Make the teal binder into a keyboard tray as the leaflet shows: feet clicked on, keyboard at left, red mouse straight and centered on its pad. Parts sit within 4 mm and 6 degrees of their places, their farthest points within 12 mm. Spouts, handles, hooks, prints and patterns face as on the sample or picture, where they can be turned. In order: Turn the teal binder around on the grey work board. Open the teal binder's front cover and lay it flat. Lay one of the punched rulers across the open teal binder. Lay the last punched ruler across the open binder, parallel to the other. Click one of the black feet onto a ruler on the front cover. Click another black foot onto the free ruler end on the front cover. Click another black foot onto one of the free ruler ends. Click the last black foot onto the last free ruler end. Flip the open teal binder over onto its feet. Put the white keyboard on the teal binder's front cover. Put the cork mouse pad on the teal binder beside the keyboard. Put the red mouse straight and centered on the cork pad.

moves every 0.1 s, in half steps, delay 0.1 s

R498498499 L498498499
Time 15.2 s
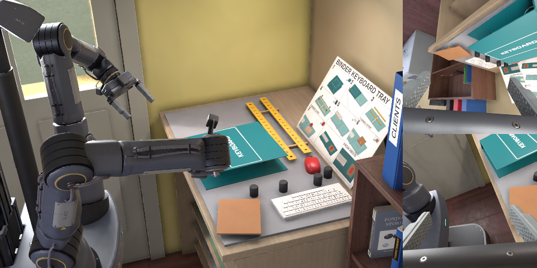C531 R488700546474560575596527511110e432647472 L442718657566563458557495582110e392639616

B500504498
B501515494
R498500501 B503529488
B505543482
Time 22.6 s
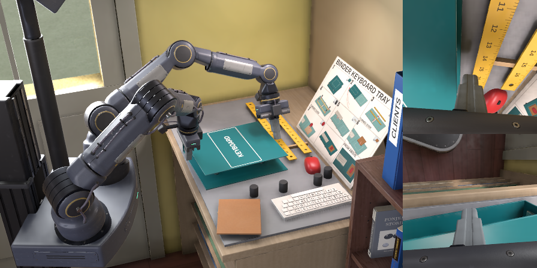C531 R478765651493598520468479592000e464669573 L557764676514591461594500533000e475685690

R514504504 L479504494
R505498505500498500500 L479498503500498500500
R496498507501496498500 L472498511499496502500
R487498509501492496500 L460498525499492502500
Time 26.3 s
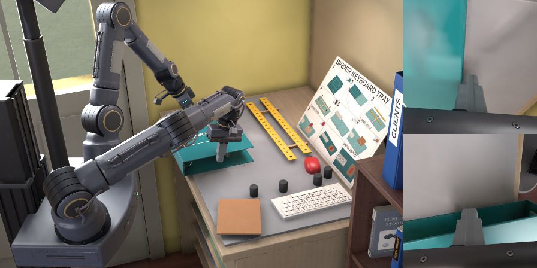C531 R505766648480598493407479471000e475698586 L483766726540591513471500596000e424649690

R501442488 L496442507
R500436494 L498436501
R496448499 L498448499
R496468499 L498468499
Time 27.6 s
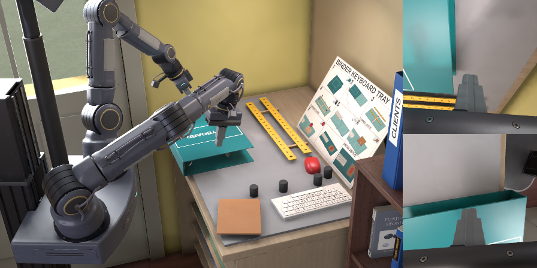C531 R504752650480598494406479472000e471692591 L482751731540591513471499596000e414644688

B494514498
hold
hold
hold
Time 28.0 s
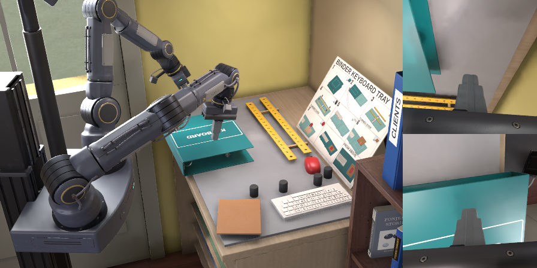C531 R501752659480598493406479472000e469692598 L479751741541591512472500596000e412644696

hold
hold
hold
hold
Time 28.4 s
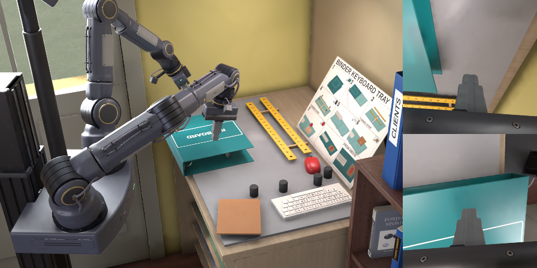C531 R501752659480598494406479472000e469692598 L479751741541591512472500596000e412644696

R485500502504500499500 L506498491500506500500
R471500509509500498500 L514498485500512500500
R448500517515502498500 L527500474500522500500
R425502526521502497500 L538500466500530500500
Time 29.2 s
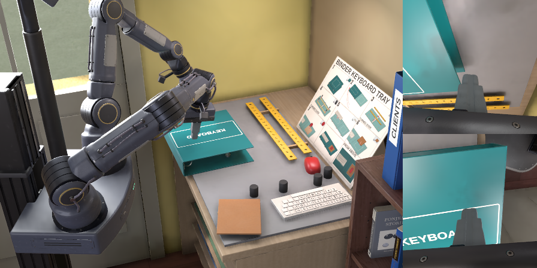C531 R480753667484598515405489470000e469681584 L490752732542591500500500600000e417646699

R404500535530500497500 L539500463500536500500
R416500530525500498500 L538500464500534500500
R439500521519502499500 L540500465500536500500
R462500513513502499500 L538500464500536500500
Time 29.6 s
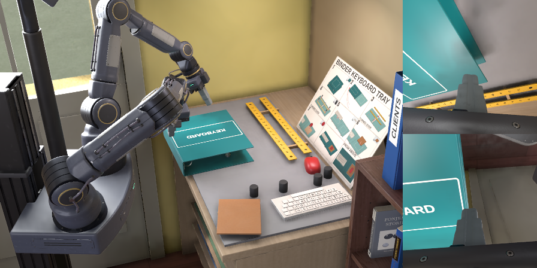C531 R461754675486593535405497470000e467676579 L499752724541591489526500597000e422648701

R482500506506500500500 L536500464498534499500
R492498500 L536500464498536499500
L536500466500536500500
L536500464501536498500
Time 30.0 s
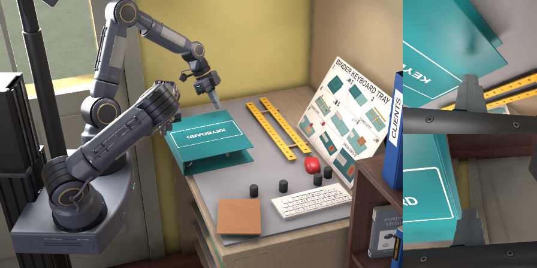C531 R456754677487591540405500470000e466675579 L507753717536591478551500586000e429652704

R499500498 L538500464501536498500
L538500464500536500500
L538500464500536500500
L536500464500534500500
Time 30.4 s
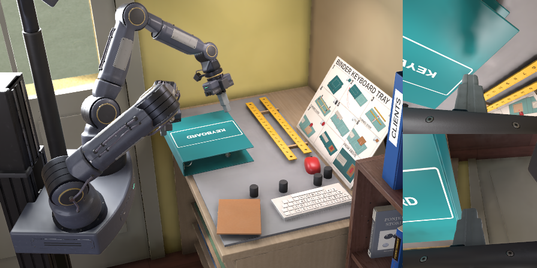C531 R456754677487591540405500470000e466675579 L516753710529591470572500570000e437656706

L536500464500536500500
L536500464500536500500
L538500464500534500500
L535500468500532500500
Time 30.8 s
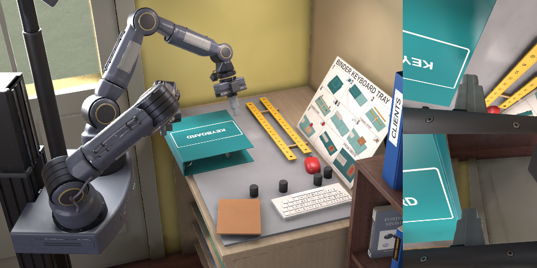C531 R456754677487591540405500470000e466675579 L524754702520591463588500548000e446662707

L530500473501526498500
L519500482501516498500
L507498489500508500500
hold
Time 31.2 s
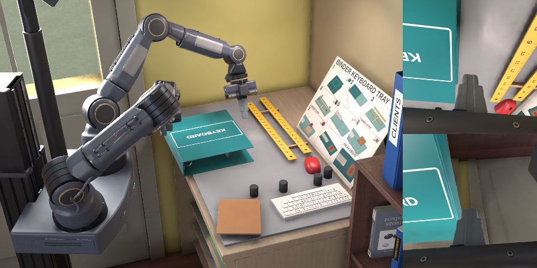C531 R456754677487591540405500470000e466675579 L530754697513591460595500532000e453667707

hold
hold
R500508500 L496506499
R502520501 L494520498
R506538502 L492540498e505516514
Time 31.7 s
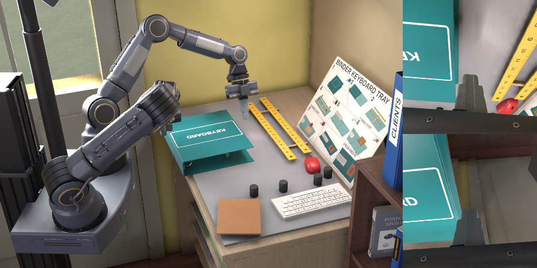C531 R456755677487591540405500470000e466675579 L531755697512591460596500530000e454667707

R508550502501500498500 L491550496501498498500
R510548503 L485546494
R512534503 L481532493
R515516504 L481516493500500500500
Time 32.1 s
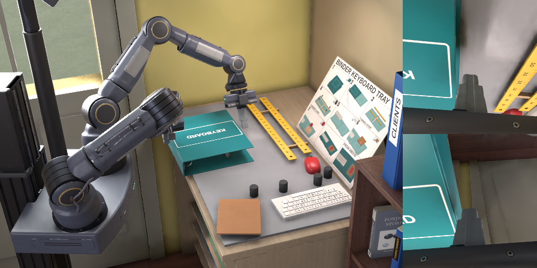C531 R458764678488591540405500470000e468679582 L529764696513591460595500530000e455670709

R516504502 L481504495
R511498497500496500500 L485498500500496500500
R511498490501490498500 L486498507499490502500
R516498479501482498500 L483498516499482502500
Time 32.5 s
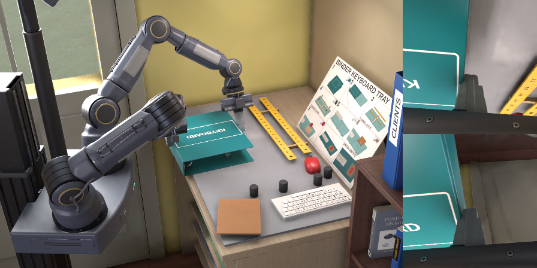C531 R460767678486591540405499469000e469682583 L526767696514591460595499532000e453669709

R518498470501474498500 L479498524499474502500
R524498465501468498500 L476498529499468502500
R526498463502464499500 L473498532498464501500
R530498464502464499500 L469500531498464501500
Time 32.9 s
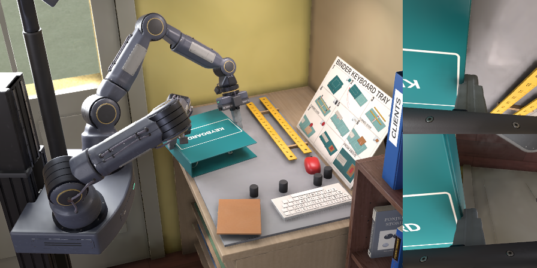C531 R461767673480591537411499455000e473687577 L525767700520591463589499545000e449666710

R532498465501464498500 L466500528499464502500
R533496467501464498500e517538484 L464498528499464504500
R535496470502464499500 L462498525497462503500
R536496474502462499500 L461498521498462501500
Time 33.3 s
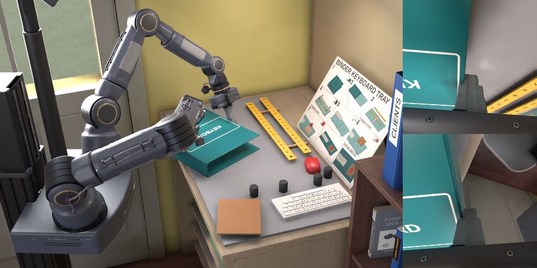C531 R467767665470591529428499430000e477694572 L519767710530591470572499570000e444662710

R538496475503462497500 L458498518498462501500
R539496479503462497500 L457498516498464501500
R540494481501464498500 L458498512498464501500
R541494486501464498500 L456498509498464501500
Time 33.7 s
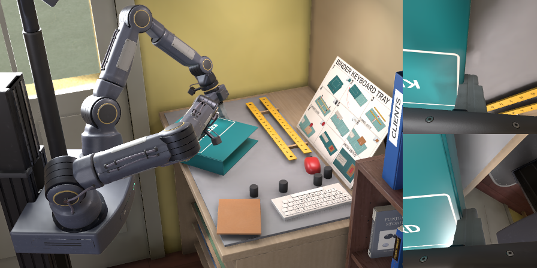C531 R474767658463591521450499413000e479700571 L512767716538590480549499587000e437658709

R542494488502462499500 L455498507498464501500
R541494492503462497500 L454500502497464503500
R543494495503462497500 L454498501498464501500
R542494497502464499500 L453498496498464501500
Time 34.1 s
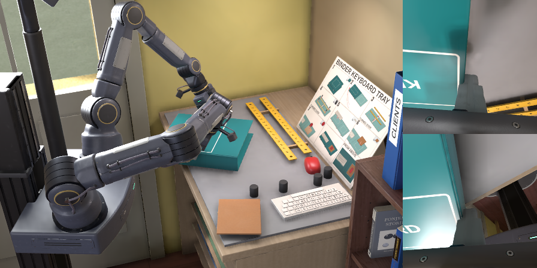C531 R483767655459591509476499403000e479703577 L503767720542590491524499597000e432654706

R541494500502464499500 L454498494498462501500
R540494504504462499500 L454498492498464501500
R540494506504464499500 L455498488498466501500
R537494510502466499500 L458500485496466501500
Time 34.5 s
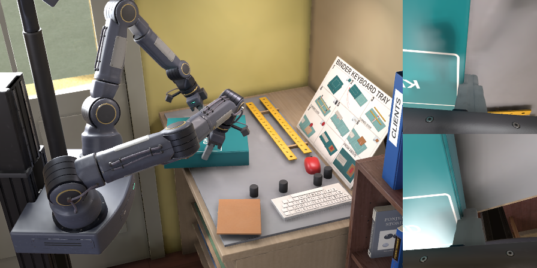C531 R493767653458591498503499400000e477707587 L494767722543590503497499600000e427650701

R530494510502470501500 L465500485496470499500
R520494511502476501500 L472498487498478499500
R510494509502486499500 L483498485498488501500
R502494507502494499500 L491498485498494501500
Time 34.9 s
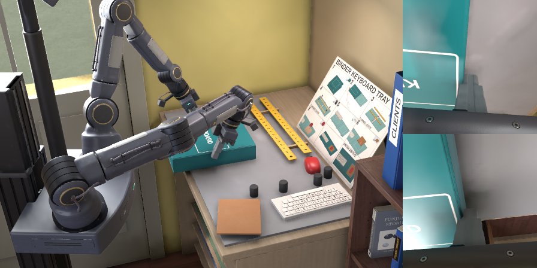C531 R500767654459590489523499403000e473711601 L487767721542590511476500597000e425647697

hold
R494494507
L501498490
R495494505 L500498492
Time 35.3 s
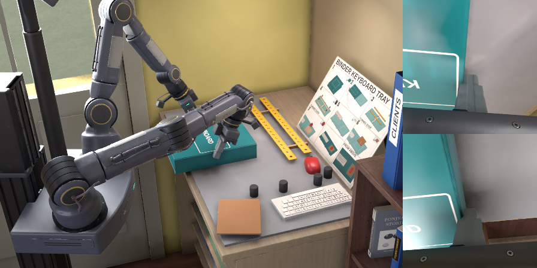C531 R501767654460591487527498404000e472712603 L486767721541590512472500596000e425646696

R497494497 L498498499
R499492489 L496494507
R500474484502500501500 L495478513
R502456484 L495458513
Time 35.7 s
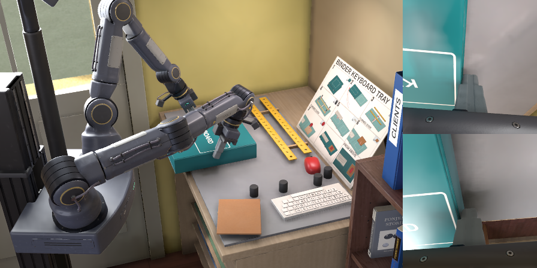C531 R501766653460591488527499404000e472711601 L485766722541591511472500596000e424646696

R499440487 L496440507
R497438495 L498436501
R497450497 L498448499
R496468499e488484515 L496468499
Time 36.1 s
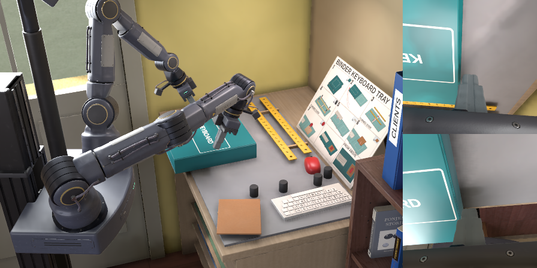C531 R502754651460591488527500404000e472705600 L485754723541590511473500596000e415643693

R499484498e491488512
L499494498
hold
hold
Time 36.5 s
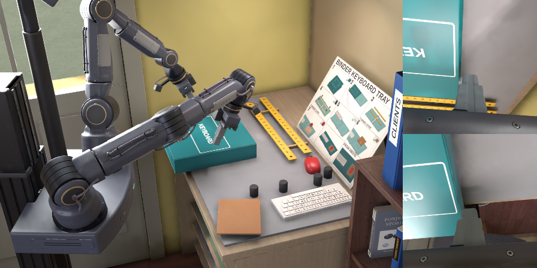C531 R502751651460591488527500404000e470703602 L485752723541591511472500596000e410643693

hold
hold
B498498502
B493491509
B485481519
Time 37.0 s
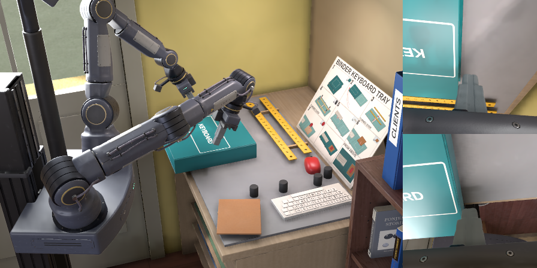C531 R501752651460591488527500404000e470703602 L484752724541591511472500596000e410643693

B477471529
B470462537
B465455544
B463451548
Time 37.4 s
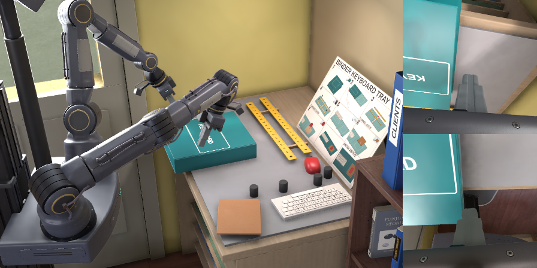C531 R486751649461591485536500407000e462702597 L462752719540591515463500593000e394643684

B462449550
B461449550
B462450549
B466455544
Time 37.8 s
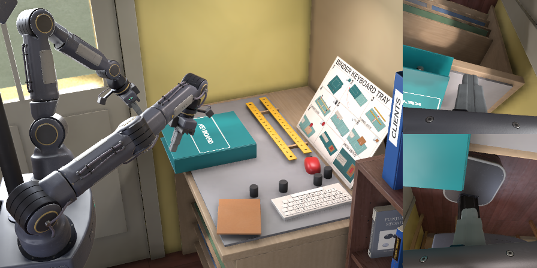C531 R462752642464591479550500413000e446703588 L428752708537591521450500587000e367643664

B471463537
B478472528
B484480520
B492490510
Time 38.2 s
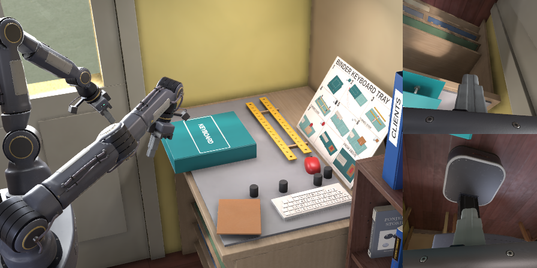C531 R446751636466591475558500419000e434703580 L406752698535590525442500581000e348643645

hold
R500498500
hold
hold
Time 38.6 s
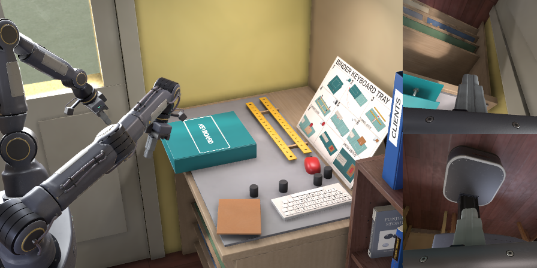C531 R445752635466591475559500419000e433703578 L404752697534591525441500580000e345643642

hold
hold
hold
R504492491503500497500 L503498497504504499530
R511482480508498492500 L509500496509508498500
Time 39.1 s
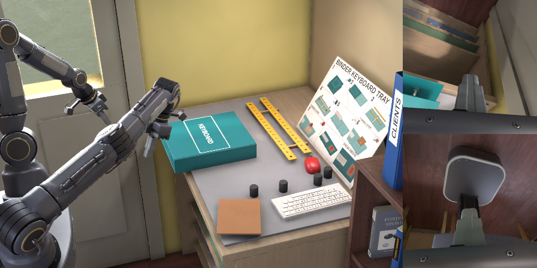C531 R445751635466591475559500419000e433703578 L404752697534591525441500580000e345643642

R523466467514496487500 L517502496517514496500
R532456457519496482500 L524504496524520496500
R540446448523496477500 L528504495526524494500
R541446447523494475500 L530504495527524493500
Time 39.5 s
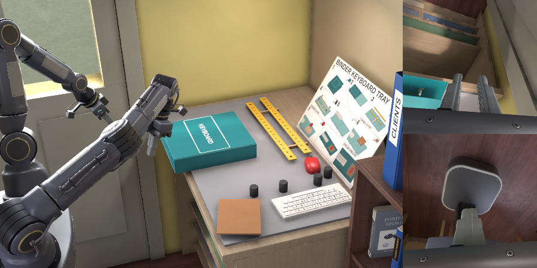C531 R450745629475595483561501421000e441692564 L408753697539587531449492585029e347643643

R535450451523494477500 L523504498524522494500
R530456458520496480500 L519504497522518495500
R531454459520496480500 L522504495522518493500e504510524
R536450456520496478500 L526504494523522491500e507512527
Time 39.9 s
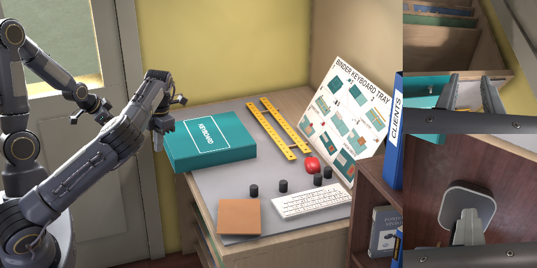C531 R458735619492600498564503423000e445678544 L413754697548579539462478590030e349644645

R537446452523494477500 L524504494525524492500e516512527
R540444450525494476500 L529502491527526493500e524512527
R540444448525494476500 L527502493527524493500e525514529
R538446450523494475500e480474410 L527504493527522493500
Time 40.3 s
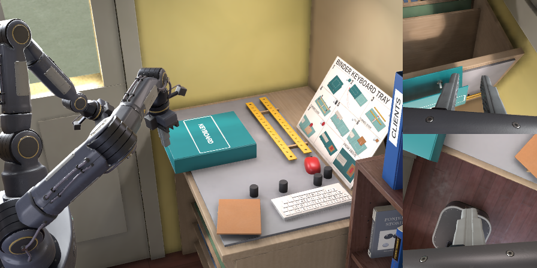C531 R465726611507599512567504426000e443668525 L418755696558569543474465590030e352647651

R537444452523494475500 L527504493527524493500
R540442450523494475500 L525504492527524493500
R540440448525496476500 L523504491527524491500
R538440448525496476500 L523504490527524491500
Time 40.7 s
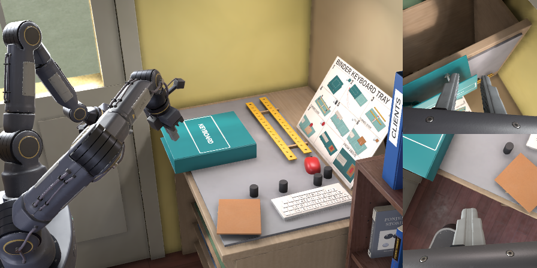C531 R475712600526591532572504430000e437663506 L425756694570556544489447584030e358651657

R538438448525494476500 L525504490527524491500
R538438448523494475500 L523502491527524491500
R538438448523494475500 L521504489525524492500
R538438448523494477500 L521504489527524491500
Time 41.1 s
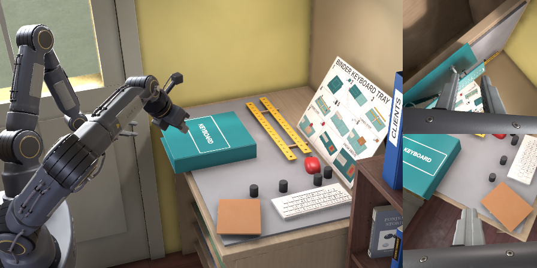C531 R482701590539580546574503433000e427659489 L430758693580544541498434575030e365657665

R532446455520496480500e472508447 L521504489527522491500
R523464469514498485500e489514462 L521504489527522491500
R511478480508498492500e498514475 L520504489525524490500
R504490491 L520504489525524490500
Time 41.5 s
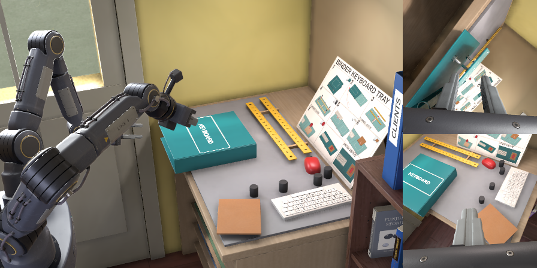C531 R490689580549563560577500436000e420660478 L435759690590529533505418558030e370664672

L520504489527522491500
L518504486527522491500
L516504486527522491500
L516504486527524491500
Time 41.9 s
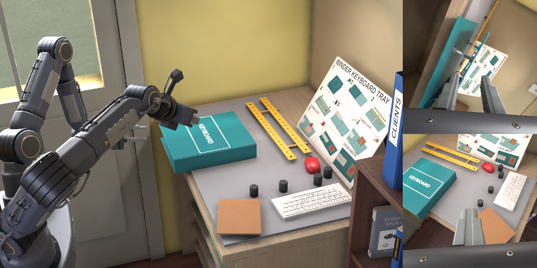C531 R491687579550562561577500437000e420661477 L440760688596517521507409540030e374672677

L518504486527524491500
L516504486527522491500
L517506484527522491500
L514506485525522490500
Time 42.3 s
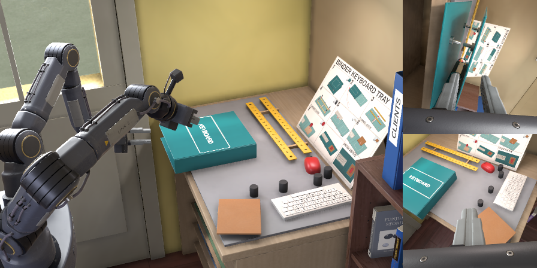C531 R491688579550562561577500437000e420661477 L444761685599507507506402519030e378679681

L512504487523520490500
L509502490519514492500
L506502493511508497500
hold
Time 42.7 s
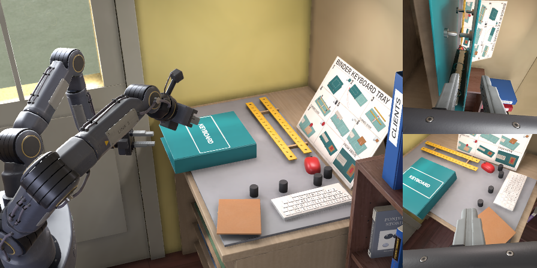C531 R491688579550562561577500437000e420661477 L446763682600500494501400502030e381684683

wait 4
L498498499
R496500499
hold
hold
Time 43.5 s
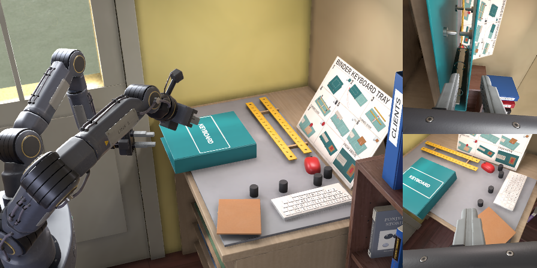C531 R491688579550562561577500437000e420661477 L447763682600500493500400500030e381685683

hold
L506498500
L518498501
L533498498501500498500
L546496499
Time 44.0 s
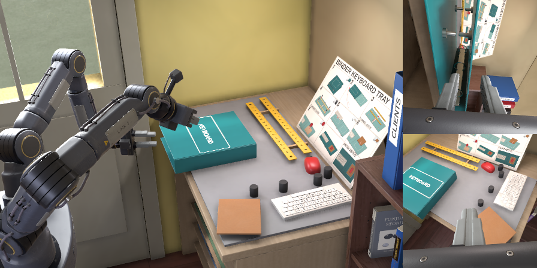C531 R491688579550562561577500437000e420661477 L449763682600500492500400500030e382685683

L549496496
L542498497
L532498496
L521498497
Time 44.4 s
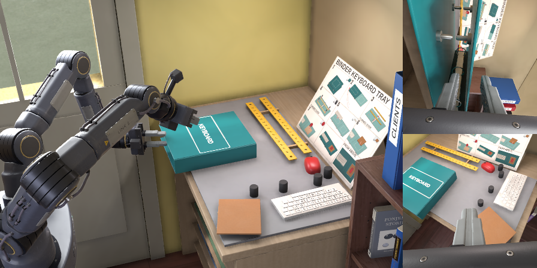C531 R491688579550562561577500437000e420661477 L459763682600500492500400500030e386686681

L509498498
hold
L498498499
hold
L498498499500500500470
hold
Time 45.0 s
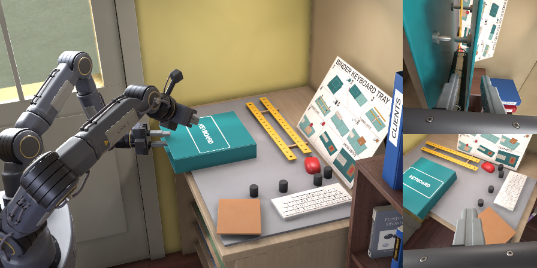C531 R491688579550562561577500437000e420661477 L462762682600500493500400500030e387686681

hold
hold
hold
hold
L501498498
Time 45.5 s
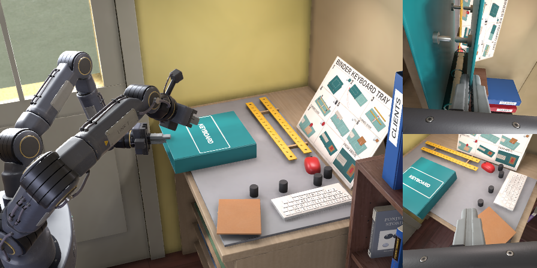C531 R491688579550562561577500437000e420661477 L461763682600500493500400500003e387686681

Le509500496
hold
hold
hold
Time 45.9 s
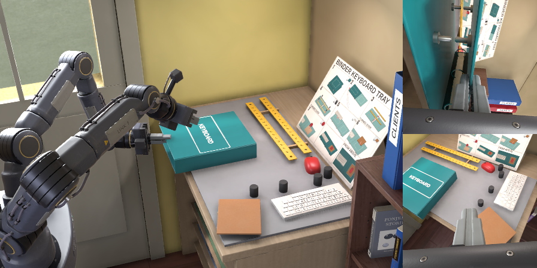C531 R491688579550562561577500437000e420661477 L462763682600500493500400500003e388686680

L498492499506500502500
L498484501512500503500
L497472505519500505500
L496464509527500507500
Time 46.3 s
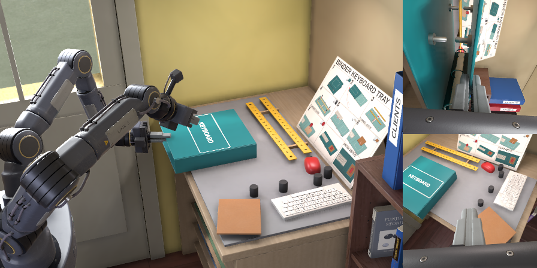C531 R491688579550562561577500437000e420661477 L462761682600502492501400495003e388684680

L494456517533500509500
L490456524535498509500
L488454530537498510500
L489454534537498510500
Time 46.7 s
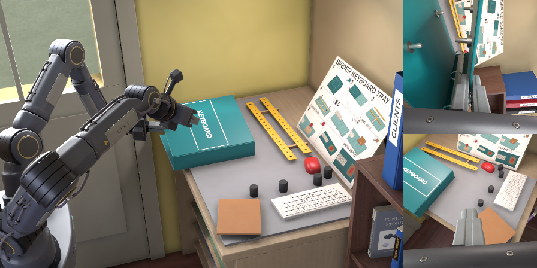C531 R491688579550562561577500437000e420661477 L460752686599511494508405471003e384673674

L489456534537500510500
L488456536537498510500
L489456534537498510500
L491460529537498510500
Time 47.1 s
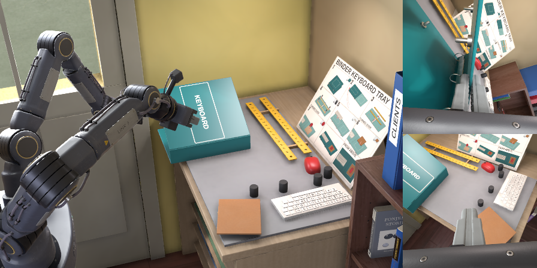C531 R491688579550562561577500437000e420661477 L458743694598519498515417446003e378663668

L492462523537500510500
L494464517537500510500
L496468509537500510500
L499470498537500510500
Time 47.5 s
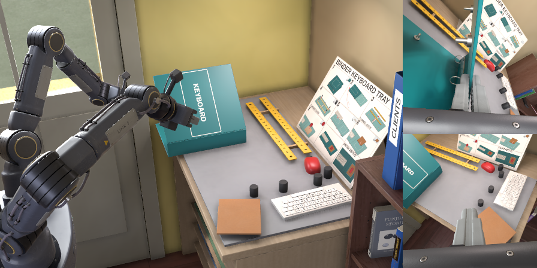C531 R491688579550562561577500437000e420661477 L457735699596527504520436426003e373657662

L503474482537500510500
L506476469537500510500
L512480455537500510500
L514484448537500510500
